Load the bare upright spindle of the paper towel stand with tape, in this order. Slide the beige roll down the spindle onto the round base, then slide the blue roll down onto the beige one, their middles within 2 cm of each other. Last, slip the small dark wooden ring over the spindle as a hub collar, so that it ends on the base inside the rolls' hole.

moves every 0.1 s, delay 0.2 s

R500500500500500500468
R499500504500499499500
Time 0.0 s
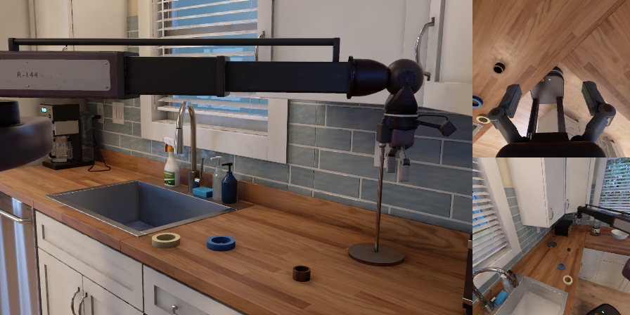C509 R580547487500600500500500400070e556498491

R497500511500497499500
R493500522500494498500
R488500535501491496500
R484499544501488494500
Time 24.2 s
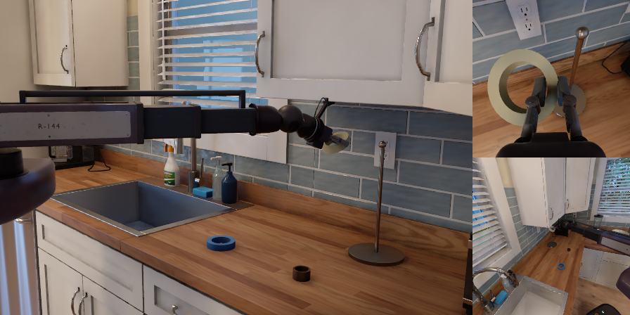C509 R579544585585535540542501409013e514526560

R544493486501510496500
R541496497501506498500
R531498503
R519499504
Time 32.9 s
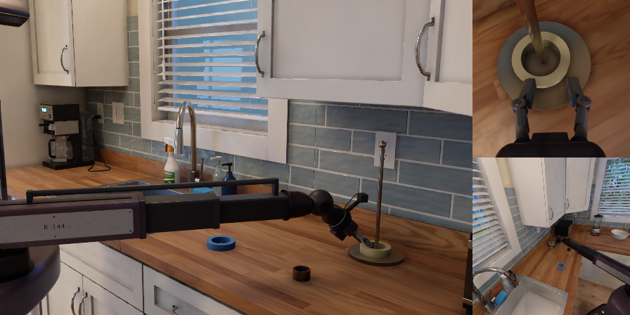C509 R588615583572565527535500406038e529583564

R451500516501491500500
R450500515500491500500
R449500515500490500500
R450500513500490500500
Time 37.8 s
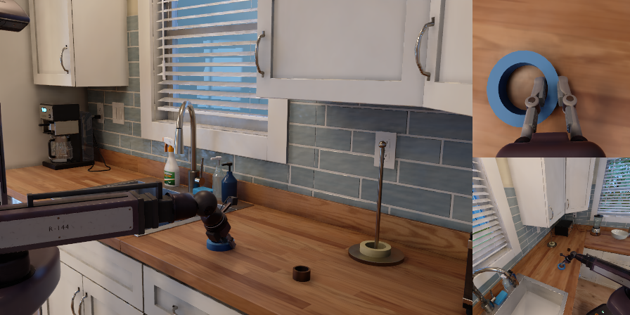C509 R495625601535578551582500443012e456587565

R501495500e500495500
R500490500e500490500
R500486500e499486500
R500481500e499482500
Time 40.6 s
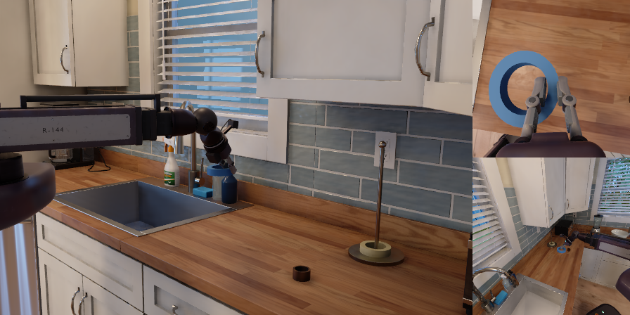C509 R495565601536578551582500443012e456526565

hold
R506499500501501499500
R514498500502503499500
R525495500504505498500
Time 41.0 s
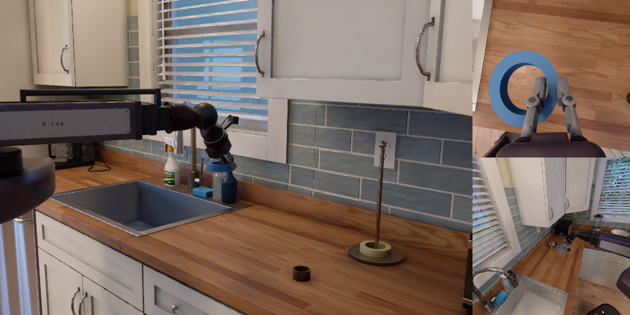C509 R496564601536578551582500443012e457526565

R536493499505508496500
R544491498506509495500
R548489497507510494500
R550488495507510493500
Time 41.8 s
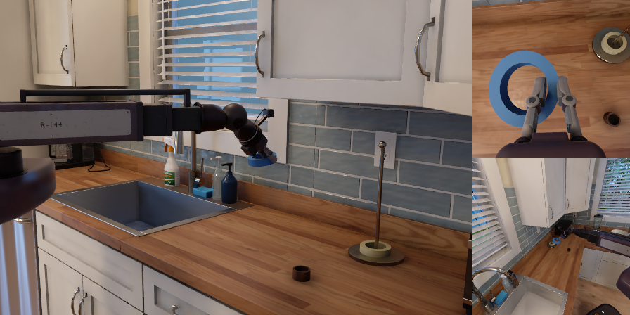C509 R530557598558563551566500425012e481526564

R548488488505510493500
R548488486505510493500
R547487486505510493500
R546487484504510492500
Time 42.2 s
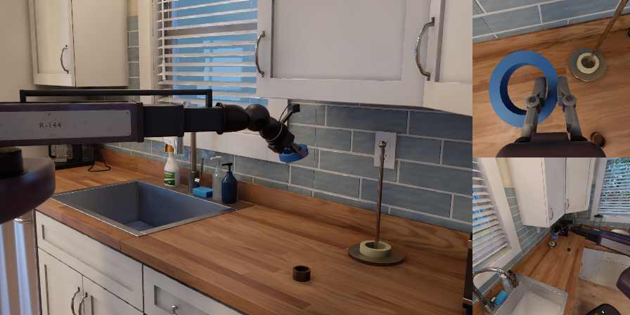C509 R551552592571553546554500416012e495526562

R546487482504510492500
R546487482504509493500
R546487481504509493500
R546488483503509493500
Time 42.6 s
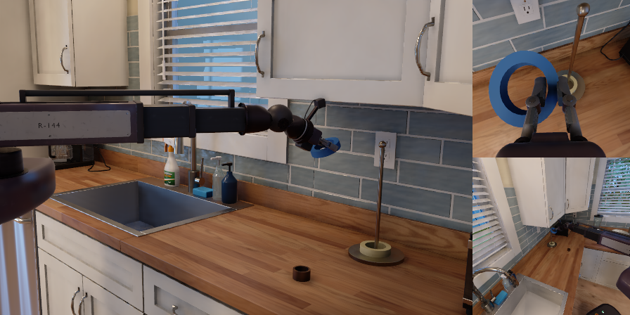C509 R572546584583541538541500409012e510526559

R545489486502508493500
R544492493501506495500
R539495501501503497500
R528498505
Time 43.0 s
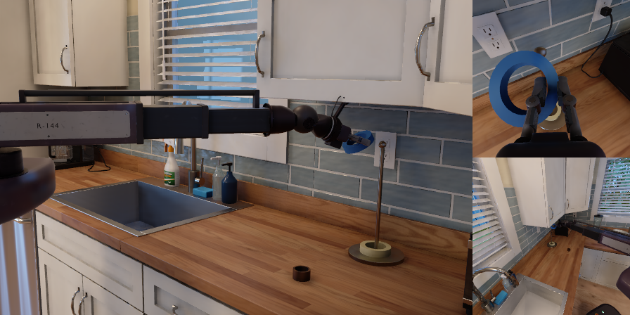C509 R592541577590532529530500405012e526526558

R516499505
R506499502
hold
R500500500
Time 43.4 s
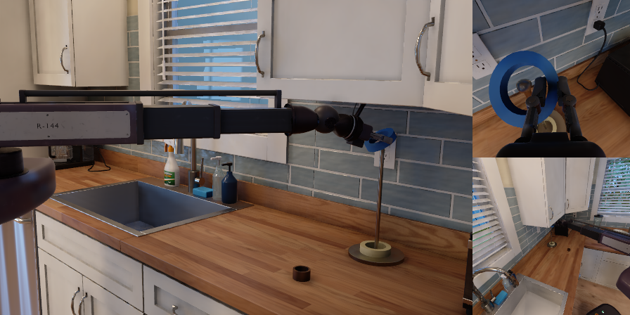C509 R603541578591530527529500404012e534526559

hold
R500501501
R502504501499500502500
R504508502499500505500
R507515503497500509500
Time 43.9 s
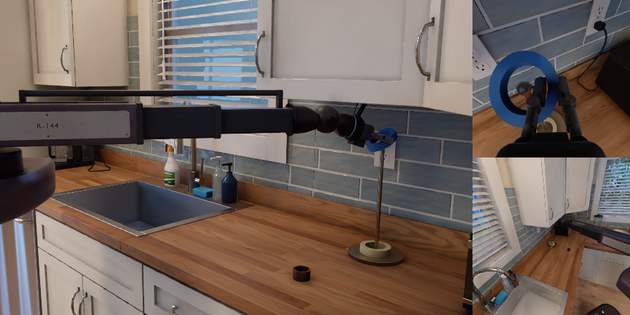C509 R603541578591531527529500404012e535526560

R509521503496500513500
R505524502495500515500
R500525500494500516500
R498524499495500516500
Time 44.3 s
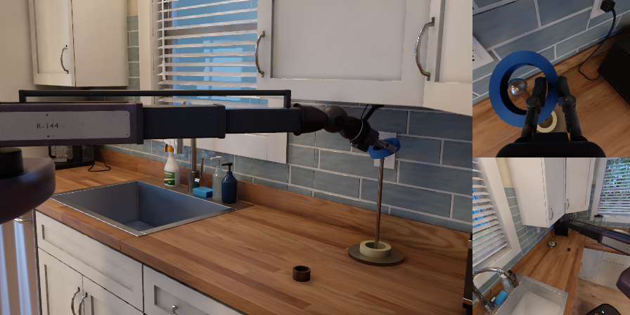C509 R606549579584548525529500404012e541526562

R500521500495500515500
R501515500496500511500
R501509500498500507500
R500504500
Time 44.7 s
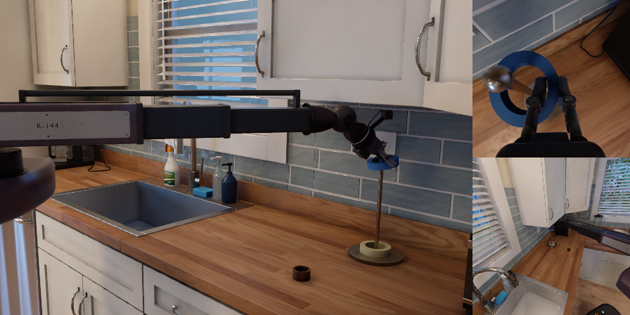C509 R606558579572566522529500404012e547526564

hold
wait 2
R500502500e499503500
R500507500e499508500
R500513500e499513500
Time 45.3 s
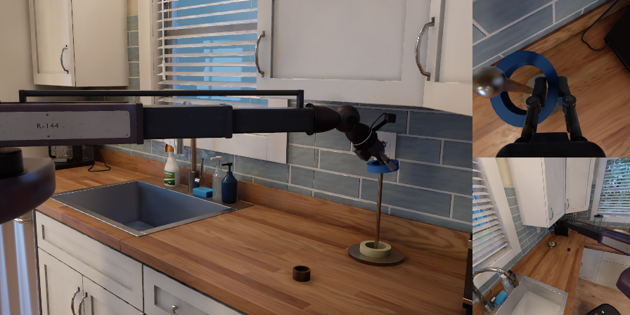C509 R606559579570568521529500404012e548526564

R500518500e500518500
R500523500e501521501
R500527500e502522501
R500528500e502522501
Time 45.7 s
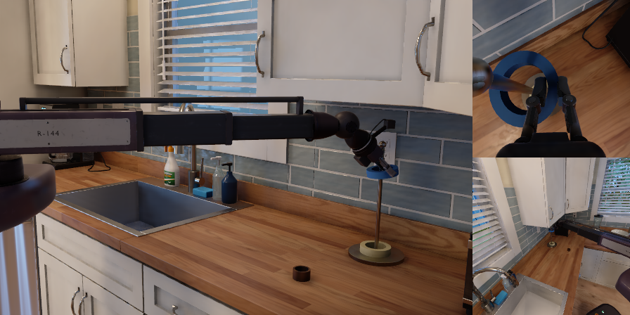C509 R606566579570568521529500404012e548534564

R500527500e501522501
R499525500e500522500
R499526500e500522500
R500526500e501522500
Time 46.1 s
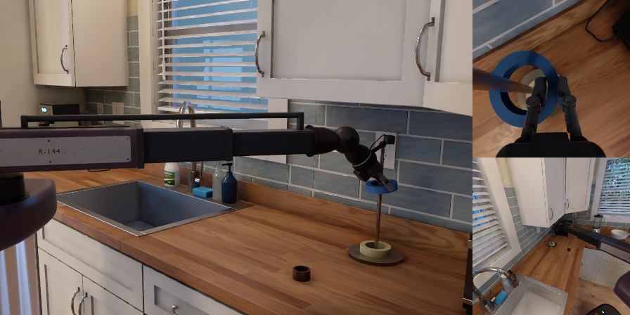C509 R606576579569569521529500404012e548544564

R501525500e501522500
R500525500e500522500
R500526499e500521500
R500525500e500521500
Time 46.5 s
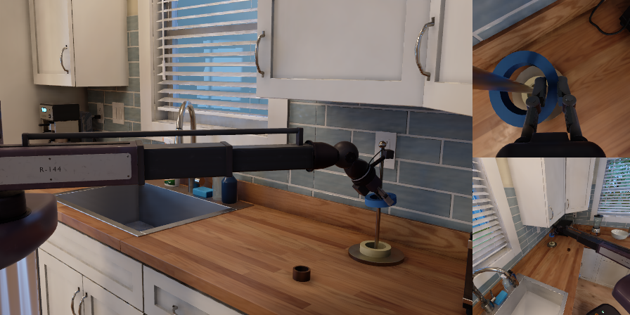C509 R606586580569569521529500404012e548554564

R500526500e500522501
R500526500e500521501
R500526500e500522500
R500525500e500522500
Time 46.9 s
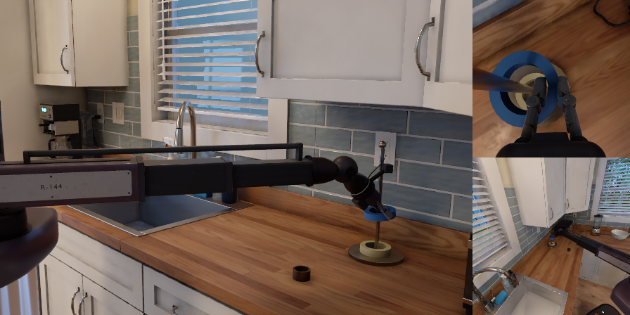C509 R606596579569569521529500404012e548564564

R500525500e500521500
R499523500e499521500
R500520500e498522500
R500514500e498516500
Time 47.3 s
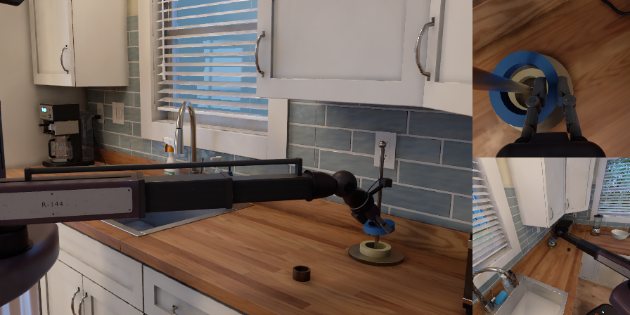C509 R606606579569569521529500404012e548574564

R500507500e499508500
hold
hold
R499503501499500502500
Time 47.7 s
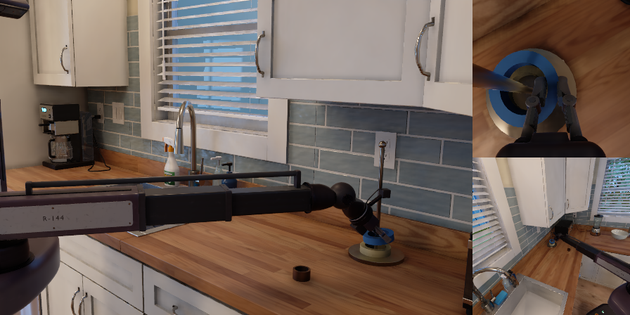C509 R606612580570568521529500404012e548578564

R498506503498500505500
R498508503498500507500
R499509502498500508500
R500508501498500507500
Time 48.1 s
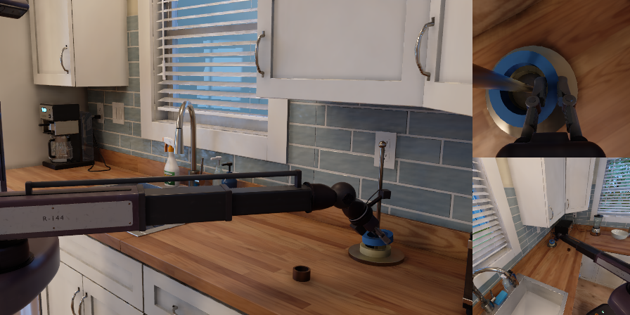C509 R605613580567571520529500404012e549578565

R501506501498500505500
R500503500499500503500
R500501500
hold
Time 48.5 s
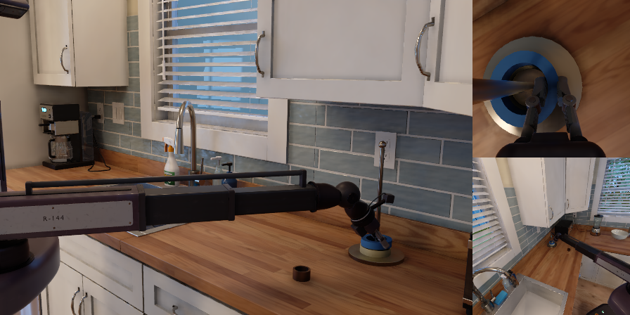C509 R606616581560578518529500404012e552578567

hold
R500500500500500500511
hold
hold
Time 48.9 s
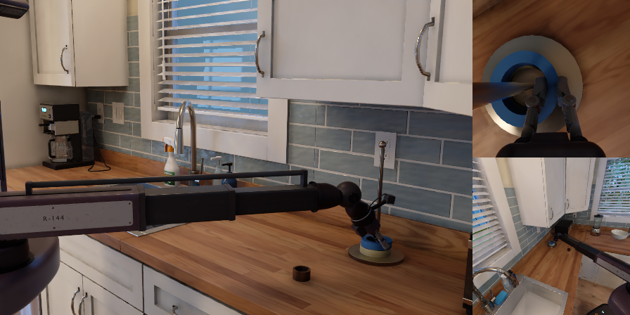C509 R606616581560578518529500404013e552578567

hold
R500499500500500499500
R500497500501500498500
R499494500502500495500
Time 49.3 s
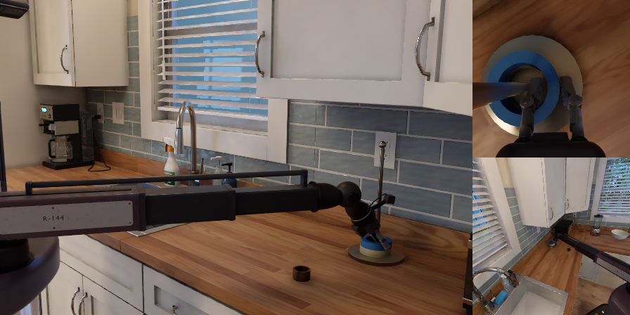C509 R606616581560578518529500404023e552578567

R499490499503500491500
R495488498503500490500
R488488496503500491500
R484490495502500493500
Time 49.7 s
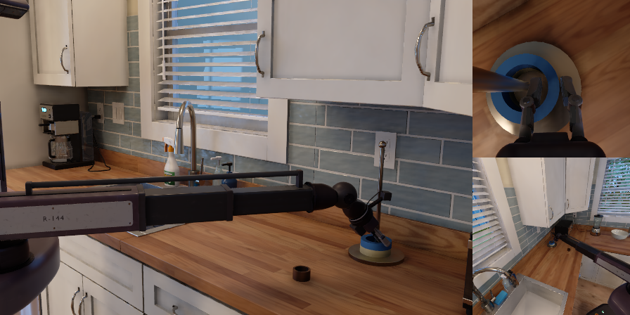C509 R605613581568570521529500404023e547579565

R486494495
R491498497
hold
hold
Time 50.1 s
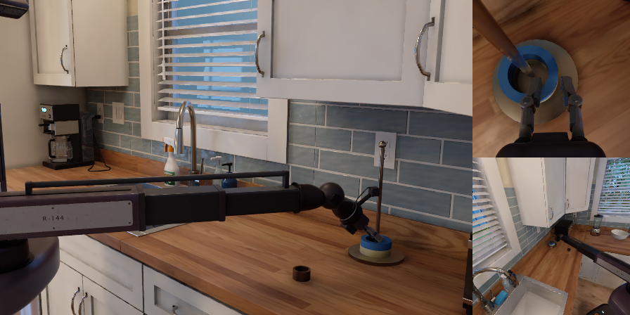C509 R599610579573565522529500404023e539578563

hold
R494500496500501499540
R487499491500501499540
R475498483501501499540
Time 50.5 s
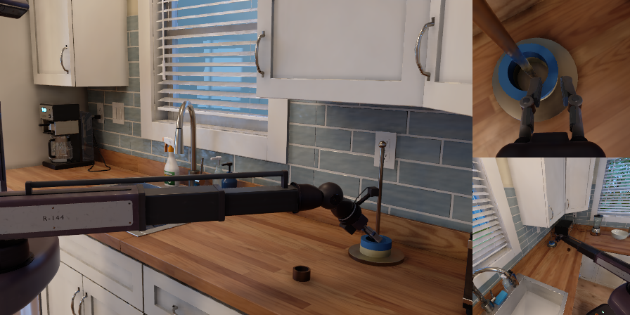C509 R598610578573565521528500404023e538578562

R465497477501502499537
R457497473500503498500
R454497472500503498500
R454497473501503499500
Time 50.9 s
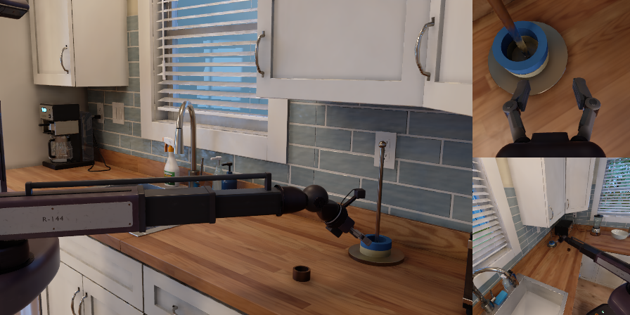C509 R583609569575563520526500403064e522578555

R454497473501503499500
R453497473500503498500
R453498475500503498500
R456498477500503498500
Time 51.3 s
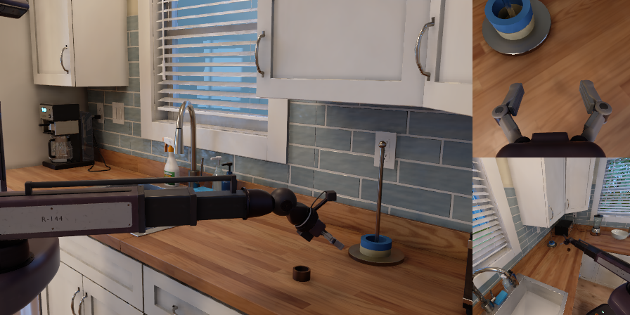C509 R562608558578561517521500402065e500578545

R459498479500502498500
R470499485501502499500
R482499491
R493500496
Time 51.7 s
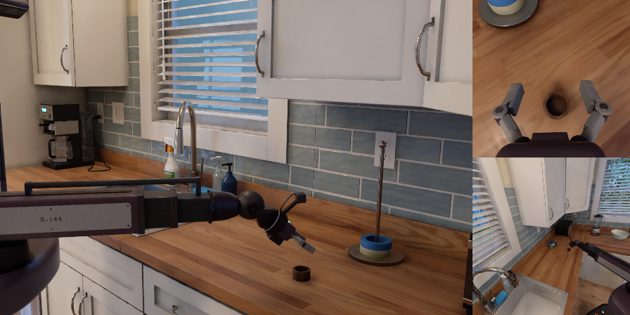C509 R544607550579559514518500402065e481578539

hold
hold
hold
R500502500
R500509500e500510501
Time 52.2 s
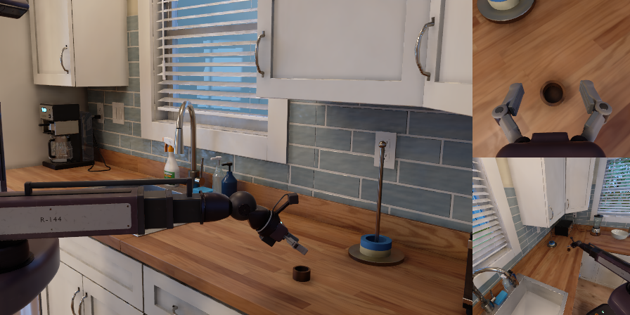C509 R542607549580559514517500402065e479578538

R500517500e500517501
R500522501e500521501
R500520500e500521501
R500514500e500515500
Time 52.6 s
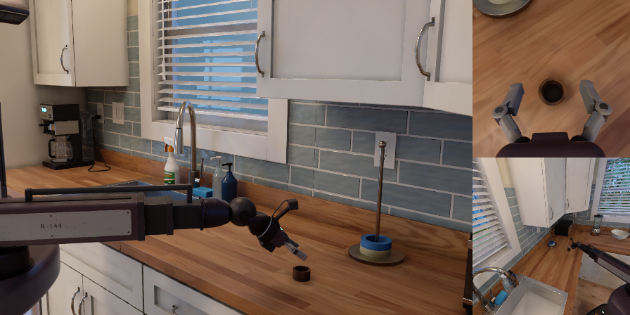C509 R542613549580559514517500402065e479585538

hold
hold
hold
hold
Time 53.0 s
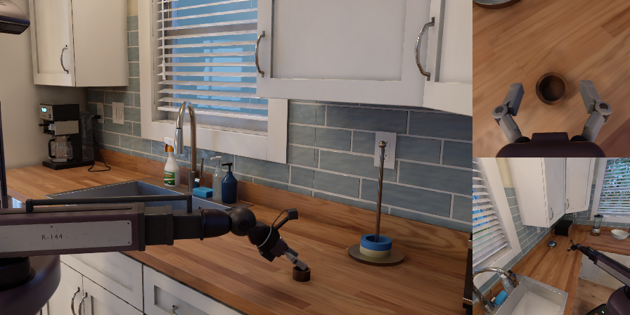C509 R542617549580559514517500402065e479588538

R501503500499500501500
R501506500499500504500
R501509500499500507500
R501511500498500509500
R501509500498500507500
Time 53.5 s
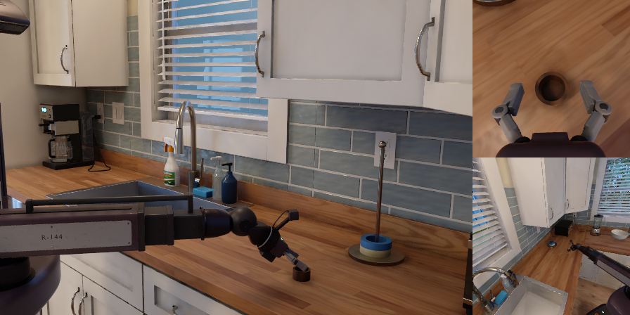C509 R543619549577562514517500402065e481588538

R501507500499500505500
hold
R500501500500500501500
hold
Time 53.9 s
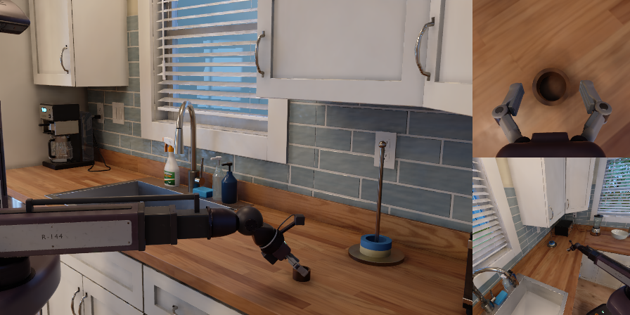C509 R543622549571569513517500402065e484588539

hold
R500500500500500500460
R500500500500500500460
R500500500500500500460
R500500500500500500460
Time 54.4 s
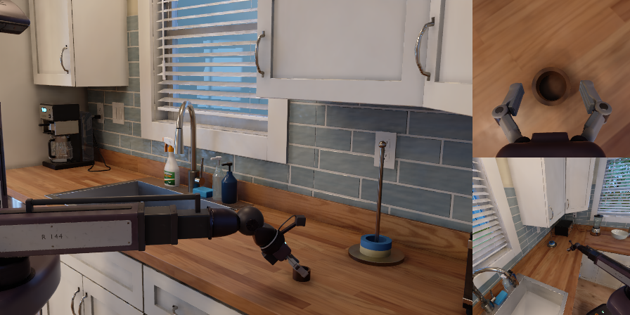C509 R543622549571570513517500402064e484588539

R500500500500500500460
R500500500500500500490
R500500500500500500490
R500500500500500500490
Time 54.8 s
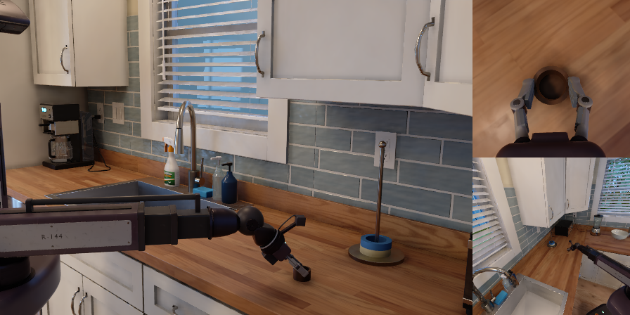C509 R543622549571570512517500402039e484588539

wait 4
R500499500
R500496500e500496500
R500491500e500491500
R500486500e500486500
R500481500e500482500
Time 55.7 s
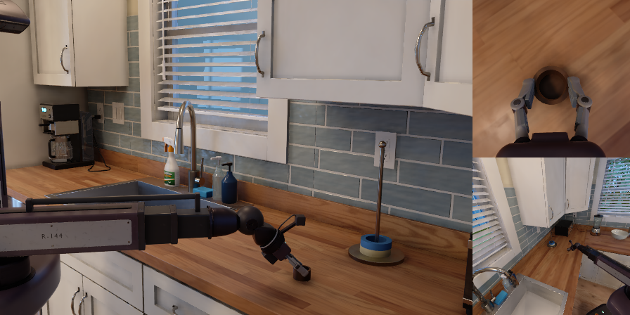C509 R543621549571570512517500402039e484586539

R500477500e499479500
R500473500e498478499
R501471500e497478499
R501473500e499478500
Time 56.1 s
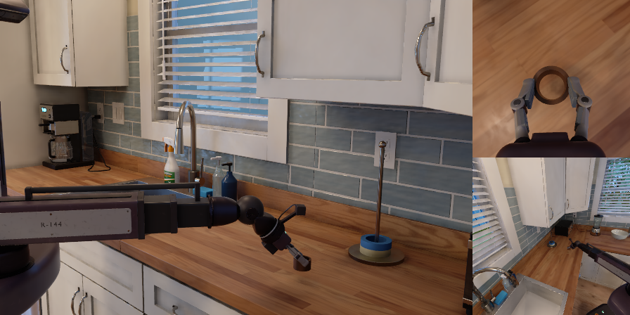C509 R543612549571569512517500402039e484577539

R500474500e499478500
R500475500e499478500
R500473500e499478500
R500474500e499479500
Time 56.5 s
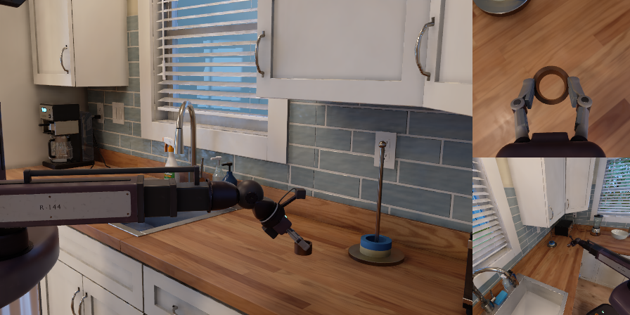C509 R543602549572568513517500402039e484567539

R500474500e499478500
R500474500e500479500
R500474500e500478500
R500475500e500478500
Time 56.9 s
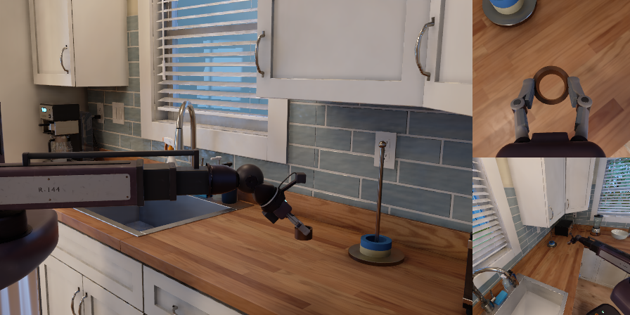C509 R543592549572568513517500402039e483557539

R500474500e500478500
R500475500e500479500
R500474500e500478500
R500475500e500478500
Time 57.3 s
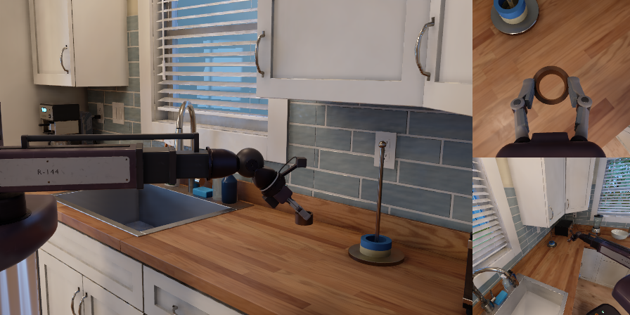C509 R543582549572568513517500402039e483547539

R500474500e500479500
R500474500e500478500
R500475500e500479500
R500476500e501478500
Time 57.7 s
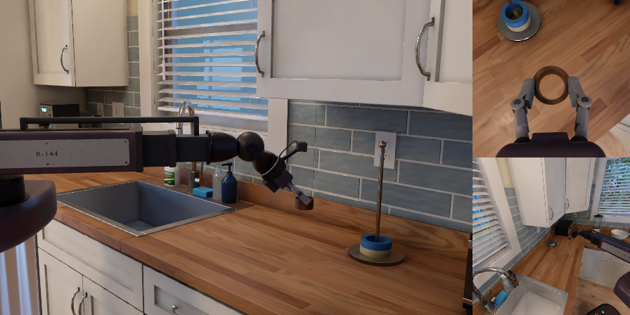C509 R543572549572568513517500402039e483537539

R501480500e502478500
R501485500e502483500
R500491500e501491500
hold
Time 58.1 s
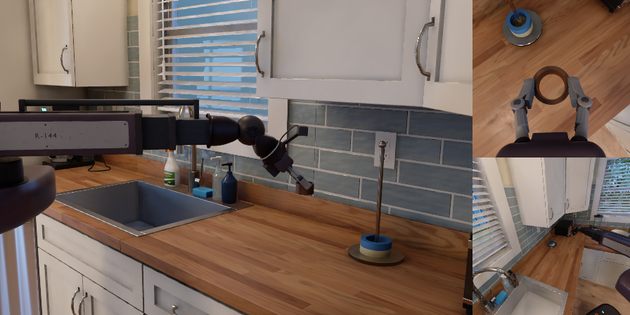C509 R543563549571570512517500402039e484528539

hold
hold
R505498503500499498500
R512495508501499496500
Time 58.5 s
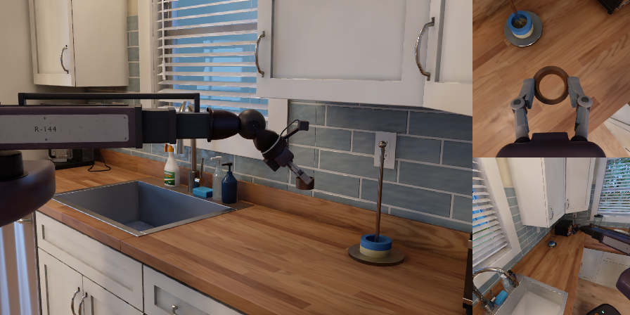C509 R543561549571570512517500402039e484527539

R522490515502499493500
R530486522502498489500
R535482527503497487500
R538480529504497486500
